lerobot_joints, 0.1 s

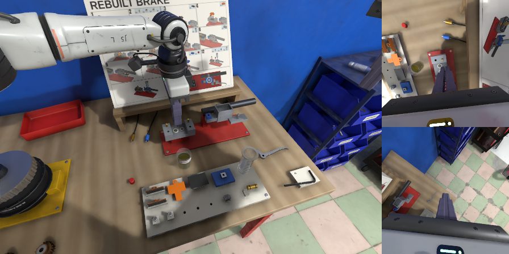R joints 132 58 -106 104 -80 104 -93, 448 -347 285, 18 -18 -97, -71 -70 0, 0. L joints 99 11 -104 68 -77 82 -18, 538 43 83, 0 0 -100, 96 28 0, 3. Torso joints 334. Base. Head 0 48. Camera 149 0 481, 67 0 -74, 0 -100 0
{"right_j1.pos": 131.6, "right_j2.pos": 58.4, "right_j3.pos": -105.7, "right_j4.pos": 104.2, "right_j5.pos": -79.7, "right_j6.pos": 104.0, "right_j7.pos": -92.5, "right_grip.pos": 0, "left_j1.pos": 99.0, "left_j2.pos": 10.5, "left_j3.pos": -104.5, "left_j4.pos": 68.4, "left_j5.pos": -76.8, "left_j6.pos": 81.5, "left_j7.pos": -17.8, "left_grip.pos": 3, "t1.pos": 333.7, "forward.pos": 0.0, "left.pos": 0.0, "turn_left.pos": 0.0, "pan.pos": 0.0, "tilt.pos": 47.9}

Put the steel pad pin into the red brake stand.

{"right_j1.pos": 131.6, "right_j2.pos": 58.4, "right_j3.pos": -105.7, "right_j4.pos": 104.2, "right_j5.pos": -79.8, "right_j6.pos": 104.0, "right_j7.pos": -92.6, "right_grip.pos": 0, "left_j1.pos": 99.1, "left_j2.pos": 10.7, "left_j3.pos": -104.5, "left_j4.pos": 68.6, "left_j5.pos": -76.8, "left_j6.pos": 81.4, "left_j7.pos": -17.7, "left_grip.pos": 0, "t1.pos": 333.5, "forward.pos": 0.0, "left.pos": 0.0, "turn_left.pos": 0.0, "pan.pos": -0.1, "tilt.pos": 47.9}
